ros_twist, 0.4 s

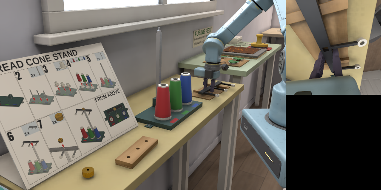R 209 -441 19, 0 0 -100, -80 60 0, 21. Camera 504 806 420, 0 -95 -32, -100 0 -1

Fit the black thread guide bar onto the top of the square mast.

twist: {linear: {x: 0.000, y: 0.000, z: 0.015}, angular: {x: 0.00, y: 0.00, z: 0.00}}
gripper: {position: 0.000}
